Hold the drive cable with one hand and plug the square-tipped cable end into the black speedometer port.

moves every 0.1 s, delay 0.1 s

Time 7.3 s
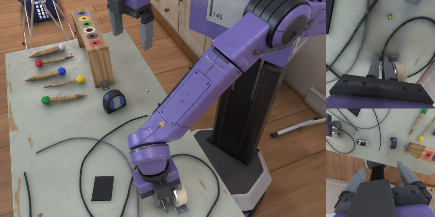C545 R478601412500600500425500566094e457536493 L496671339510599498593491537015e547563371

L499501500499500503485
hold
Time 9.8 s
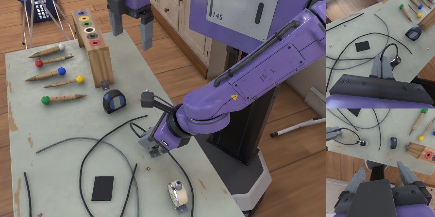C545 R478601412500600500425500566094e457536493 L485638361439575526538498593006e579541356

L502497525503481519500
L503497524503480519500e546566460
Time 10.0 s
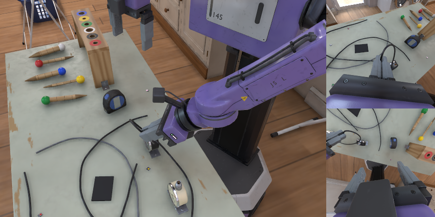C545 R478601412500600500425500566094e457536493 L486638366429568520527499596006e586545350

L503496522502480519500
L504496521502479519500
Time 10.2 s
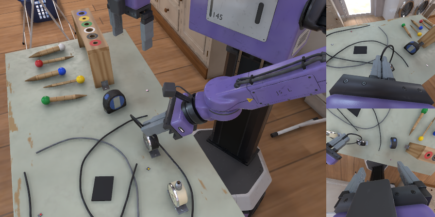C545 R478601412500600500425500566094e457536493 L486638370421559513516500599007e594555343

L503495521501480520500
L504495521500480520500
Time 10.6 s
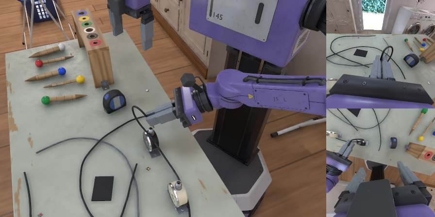C545 R478601412500600500425500566094e457536493 L487636377409540492492501600007e600577337

L505496523495480520500
L505496523494480520500
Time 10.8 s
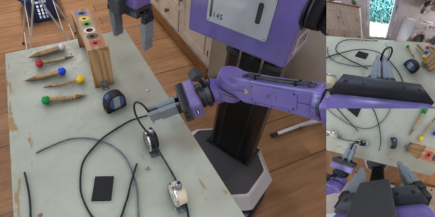C545 R478601412500600500425500566094e457536493 L488635381407530480480502598007e597585337

L506498523495481518500
L506500521495482516500
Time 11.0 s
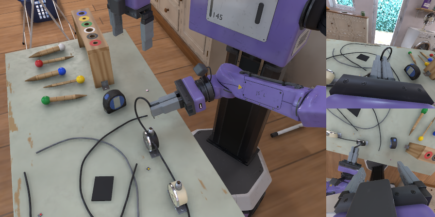C545 R478601412500600500425500566094e457536493 L489634384407518469468502595007e590591339

L505503517497487512500
L503505512498491509500
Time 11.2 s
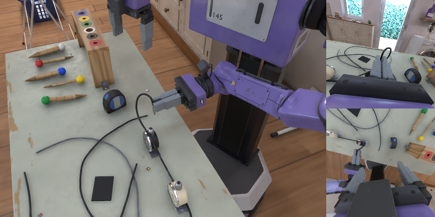C545 R478601412500600500425500566094e457536493 L491634387409509459459501591007e583598342

L501504507
hold
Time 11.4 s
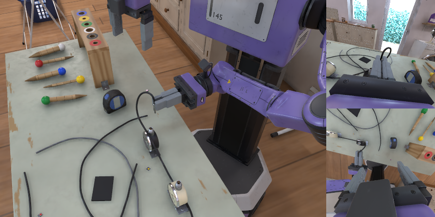C545 R477601412500600500425500566094e457536493 L491635389411504454454500589007e578602345

hold
hold
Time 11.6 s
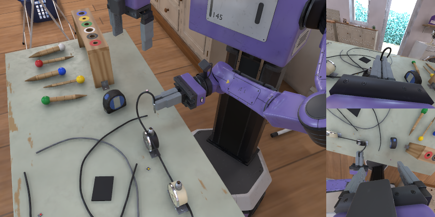C545 R478601412500600500425500566094e457536493 L491636390412503454453500589007e577604346

R500502500501504498500 L499501499500501500500
R500505499502510496492 L498501497500502500500
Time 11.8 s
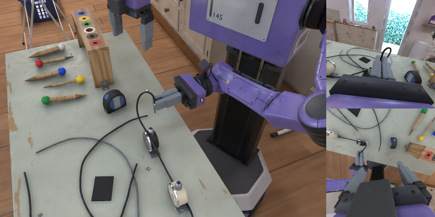C545 R478601412500600500425500566094e457536493 L491636390411503454454500589007e577604346

R500509498503519493500 L498502494499504500500
R500513496505527490494 L497502492500506500500
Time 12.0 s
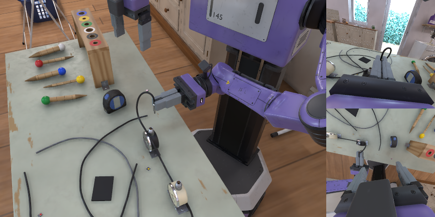C545 R478602412503600501429501571086e456536492 L491636389411503455455500589007e577604346

R500516495505533487500 L497502490500507500500
R500518495505536485494 L496502489500507500500
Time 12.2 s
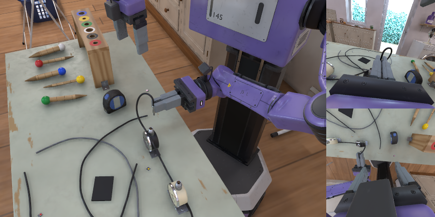C545 R478604411509600503442503581080e455537491 L490636388409503458458500591007e579602345

R500518494503537484500 L496503489500507500500
R500518493502537484494 L496503490500507500500
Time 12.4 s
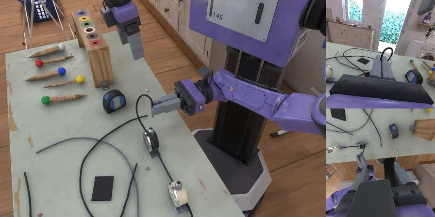C545 R478607410518598503461504592074e453540490 L490637386408503462462500592007e581600343

R500517492500537484500 L497502490500507500500
R499517491499537484494 L497503490500507500500
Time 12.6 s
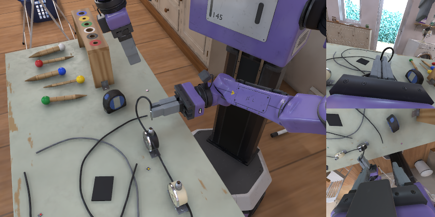C545 R478610409528596499483506598068e451544491 L489637384406503465465500594007e583598342

R499517490496537485500 L498505491500506500500
R498517490495537485494e491523526 L498506494500505500500
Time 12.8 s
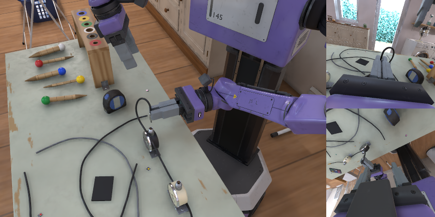C545 R478613407536593491506507600062e449548493 L488638382405503469469500595007e585596341

R497517490493537486500e493523530 L499506496
R497516489491537486494e495523531 L500505498
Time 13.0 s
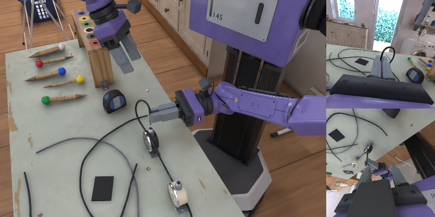C545 R477616405541589480528509596056e447552497 L488639381404503472472500596007e587595341

R496516488490537487500 L500503500
R495516488488537488494
